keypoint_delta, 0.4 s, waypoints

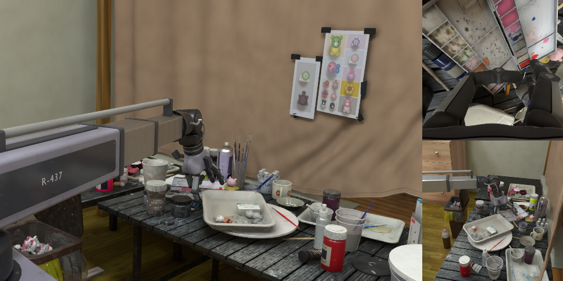R 1 427 1298, 23 94 26, 54 -35 76, 28, tips 18 30 105, 18 74 146, -18 73 146, -18 -39 147. Camera 455, 1 20 98, 100 -5 0

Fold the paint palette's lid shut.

R499498504509496512503496504t500501501i500501500m500501500r500492500
